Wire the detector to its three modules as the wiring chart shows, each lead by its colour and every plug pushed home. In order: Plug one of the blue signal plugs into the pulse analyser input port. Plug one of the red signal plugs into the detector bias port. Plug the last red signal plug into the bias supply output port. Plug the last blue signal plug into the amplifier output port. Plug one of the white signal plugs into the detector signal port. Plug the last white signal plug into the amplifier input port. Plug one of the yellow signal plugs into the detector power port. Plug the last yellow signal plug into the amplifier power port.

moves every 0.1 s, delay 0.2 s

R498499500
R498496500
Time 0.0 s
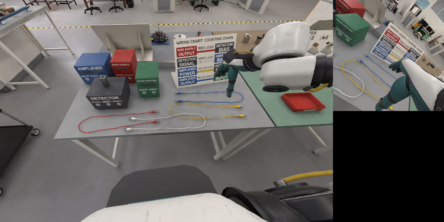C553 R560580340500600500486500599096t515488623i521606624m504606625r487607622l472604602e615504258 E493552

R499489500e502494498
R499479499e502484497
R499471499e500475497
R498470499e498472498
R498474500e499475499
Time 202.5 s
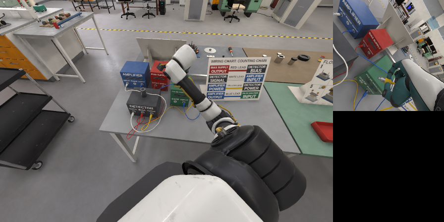C552 R522607385518598504489498599002t519534607i521556608m507545563r490543555l478542551e560608313 E462552

R506506508506519504500t502511494i501488493
R506506508506519504500t501510495i502490494
R505507506505518503500t501507496i502492496
R504507504504515502500
R502505502503509501500
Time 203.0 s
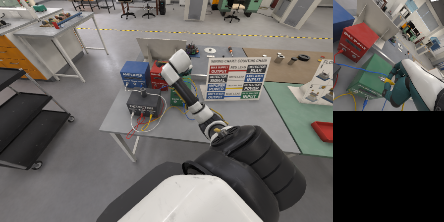C552 R525610390512599509522489597002t519534607i518556608m507545563r490543555l478542551e553612311 E462552

hold
hold
R500498498500500500500
hold
hold
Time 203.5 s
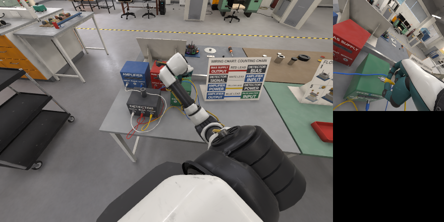C552 R526612392511599511536485592002t519534607i520556609m507545563r490543555l478542551e550614310 E462552

R499498499
hold
B503502500
B509506500
B515511500
B521516500
B528520501
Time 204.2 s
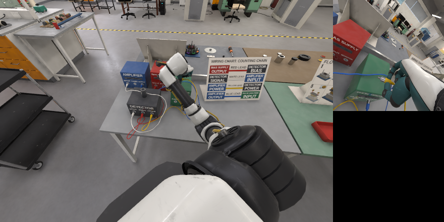C552 R526612392511599511536485592002t519534607i520556609m507545563r490543555l478542551e548614310 E462552

B533524501
B538528500
B542531500
B546533500
B549536501
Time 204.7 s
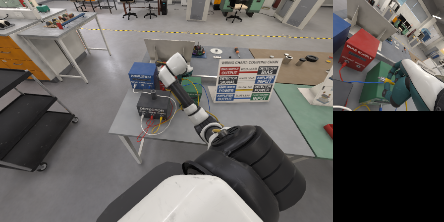C552 R526612392511599511536485592002t519534607i520556609m507545563r490543555l478542551e549614310 E462552

B551537501
B552538501
B552538500
B551537500
B551536500
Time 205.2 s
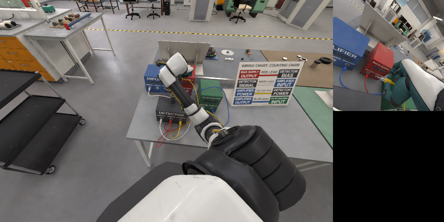C552 R526612392511599511536485592002t519534607i520556609m507545563r490543555l478542551e550614310 E462552

B548534501
B545533501
B540530500
B537527500
B532523500
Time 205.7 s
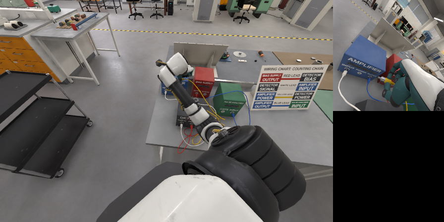C552 R527613392511599511536485592002t519534607i520556609m507545563r490543555l478542551e551614310 E462552

B526519500
B520514500
B513509500
B507505500
hold
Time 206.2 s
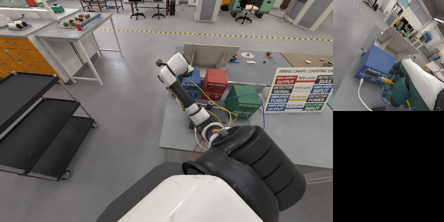C552 R527612392511599511536485592002t519534607i520556609m507545563r490543555l478542551e552614310 E462552

hold
hold
hold
hold
hold
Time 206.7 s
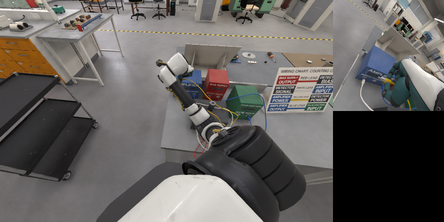C552 R526612392511599511536485592002t519534607i520556609m507545563r490543555l478542551e550614310 E462552

hold
hold
R500499499500501500500
R501502500501505501500
R502506501503510502500
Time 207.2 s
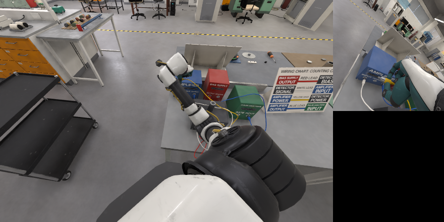C552 R526612392511599511536485592002t519534607i520556609m507545563r490543555l478542551e550614310 E462552

R503510502504514503500
R504514503505518504500
R505517502505519505500
R505519501505520505500
R505520501505520505500
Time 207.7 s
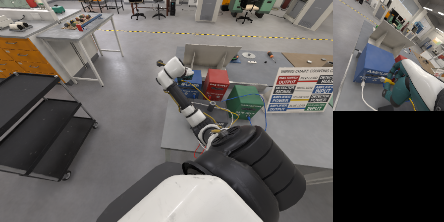C552 R528618394509599514556483581002t519534607i520556609m507545563r490543555l478542551e547616309 E462552

R504521500506520504500
R504522499506519504500
R504523498506519504500
R505524497506520504500
R504525496507520504500
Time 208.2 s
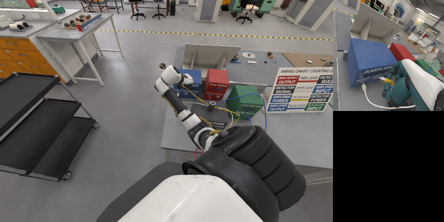C552 R530629395506598521580483557002t519534607i520556609m507545563r490543555l478542551e542618305 E462552

R505525495507520504500
R505526495507519503500
R506526494508519502500
R506527493508519502500
R507527492509519502500
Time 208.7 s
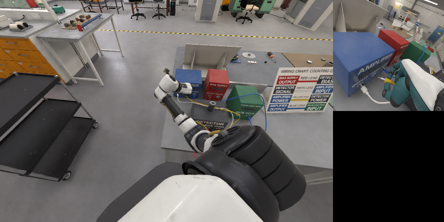C552 R533642394509595529595484525002t519534607i520556609m507545563r490543555l478542551e538621303 E462552

R507526494509519502500
R507524496508517501500t499508496i500491495
R506519500506514501500
R504510501504508500500
hold
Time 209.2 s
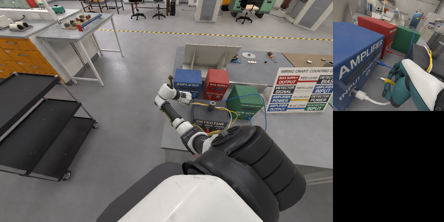C552 R537656392517591539599485492002t518534607i518556608m507545563r490543555l478542551e534622301 E462552

hold
R500498498
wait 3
R501499499
hold
R501498499
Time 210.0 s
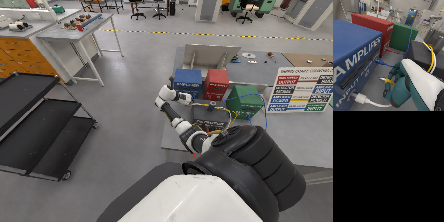C552 R538658392518590540598486487002t517534607i518556609m507545563r490543555l478542551e533621302 E462552

hold
hold
hold
R502497508498502501500i502490495
R503497516497503501500t501509496
R503496519
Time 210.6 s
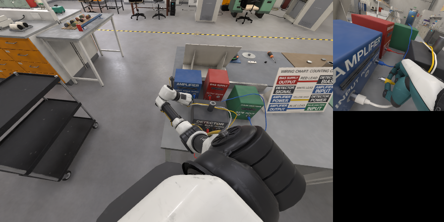C552 R538658392518590540598486487002t517534607i518556609m507545563r490543555l478542551e533621302 E462552

R501498513499501500500
R501497509
R501497506
R501497505
R501498505
